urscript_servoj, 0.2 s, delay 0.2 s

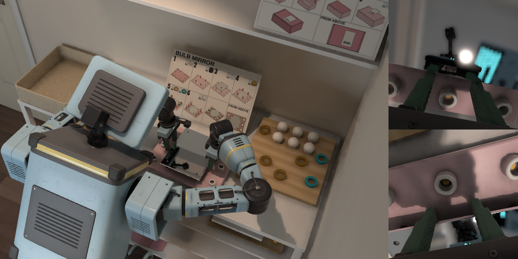R joints 127 66 -90 116 -85 87 -38, 469 -306 51, 1 10 -100, -100 4 -1, 51. L joints 122 -1 -83 83 87 -91 -8, 478 -105 53, 0 -10 -99, -100 4 0, 50. Torso joints 284. Base. Camera -599 -676 1470, 62 27 -74, 42 -91 2
servoj([2.2193, 1.1475, -1.5645, 2.0259, -1.4802, 1.5224, -0.6552]) # right
rq_move(137) # right
servoj([2.1222, -0.0157, -1.4435, 1.4560, 1.5159, -1.5879, -0.1412]) # left
rq_move(139) # left
set_torso([0.284])
set_base([0.000, 0.000, 0.0000])

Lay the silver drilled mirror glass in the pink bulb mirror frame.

servoj([2.2148, 1.1484, -1.5613, 2.0277, -1.4820, 1.5223, -0.6543]) # right
rq_move(138) # right
servoj([2.1212, -0.0130, -1.4421, 1.4623, 1.5137, -1.5858, -0.1384]) # left
rq_move(140) # left
set_base([0.000, 0.000, 0.0001])
